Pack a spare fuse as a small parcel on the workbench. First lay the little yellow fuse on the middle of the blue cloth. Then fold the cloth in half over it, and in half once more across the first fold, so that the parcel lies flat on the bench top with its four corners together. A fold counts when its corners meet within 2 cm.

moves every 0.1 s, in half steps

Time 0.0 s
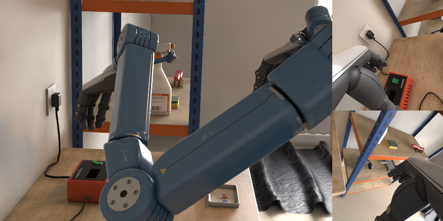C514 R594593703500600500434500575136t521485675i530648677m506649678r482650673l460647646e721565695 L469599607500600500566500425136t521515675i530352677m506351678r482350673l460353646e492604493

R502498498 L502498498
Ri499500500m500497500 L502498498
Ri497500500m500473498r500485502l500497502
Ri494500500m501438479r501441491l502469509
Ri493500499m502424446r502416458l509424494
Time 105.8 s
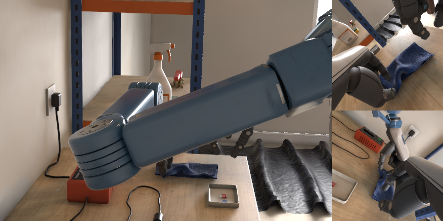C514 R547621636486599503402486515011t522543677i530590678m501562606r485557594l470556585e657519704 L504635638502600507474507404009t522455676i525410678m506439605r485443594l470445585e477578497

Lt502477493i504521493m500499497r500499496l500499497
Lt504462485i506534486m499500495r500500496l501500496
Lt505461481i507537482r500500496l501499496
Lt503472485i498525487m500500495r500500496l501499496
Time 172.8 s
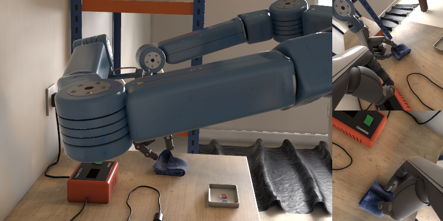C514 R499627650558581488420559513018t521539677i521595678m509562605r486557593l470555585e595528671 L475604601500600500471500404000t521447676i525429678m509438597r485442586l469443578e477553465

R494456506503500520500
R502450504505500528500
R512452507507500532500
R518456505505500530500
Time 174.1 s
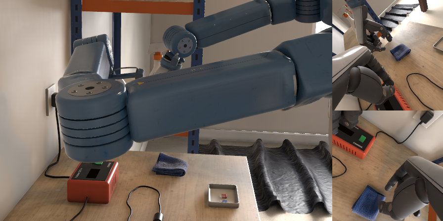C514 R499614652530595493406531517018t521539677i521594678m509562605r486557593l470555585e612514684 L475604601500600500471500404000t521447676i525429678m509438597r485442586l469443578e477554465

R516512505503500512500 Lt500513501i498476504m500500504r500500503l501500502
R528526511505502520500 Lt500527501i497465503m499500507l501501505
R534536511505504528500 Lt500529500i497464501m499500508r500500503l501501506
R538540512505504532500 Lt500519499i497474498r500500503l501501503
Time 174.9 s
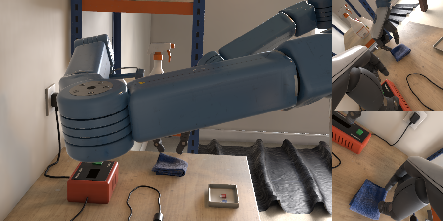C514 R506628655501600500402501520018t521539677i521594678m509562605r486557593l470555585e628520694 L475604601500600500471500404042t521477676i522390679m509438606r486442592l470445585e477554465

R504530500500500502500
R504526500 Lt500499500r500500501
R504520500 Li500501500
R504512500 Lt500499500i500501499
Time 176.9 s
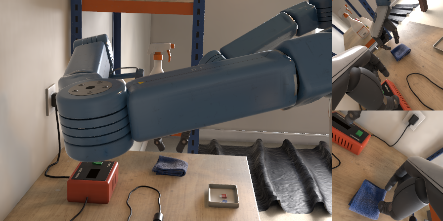C514 R507626655500600500402500520018t521539677i521594678m509562605r486557593l470555585e630519695 L475604601500600500471500404038t521475676i522393678m509438606r486443594l470445585e477554465

done
